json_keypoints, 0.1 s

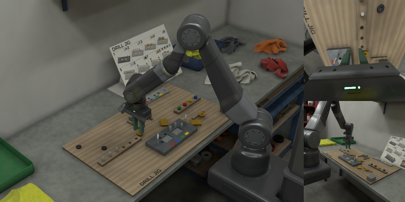R 520 152 106, 0 -1 -100, 100 1 0, 26. Base. Camera -458 1136 1163, 56 -62 -55, -74 -68 0
{"arm": {"points": [520.3, 152.4, 226.0, 497.2, 151.2, 106.1, 542.8, 151.9, 105.9]}, "base": [0.0, 0.0, 0.000]}

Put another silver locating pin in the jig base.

{"arm": {"points": [534.5, 199.8, 225.1, 511.6, 199.3, 105.1, 557.1, 199.9, 105.1]}, "base": [0.0, 0.1, 0.000]}
